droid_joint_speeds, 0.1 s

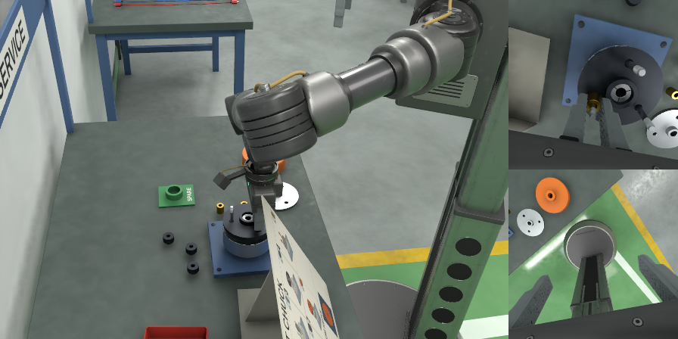R joints 115 14 -72 143 -83 34 -135, 300 -101 410, 0 0 -100, 0 -100 0, 110. L joints 89 58 -121 125 -64 -18 -2, 362 371 113, 0 0 -100, 42 -91 0, 17. Torso joints 896. Base. Camera 130 1256 957, 21 -76 -61, -96 -29 3

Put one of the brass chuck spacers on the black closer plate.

[0.00, 0.00, 0.00, 0.00, 0.00, 0.00, 0.00, 0.00, 0.00, 0.00, 0.00, 0.00, 0.00, 0.00, 0.00, 0.73, 0.000, 0.000, 0.000, 0.00]
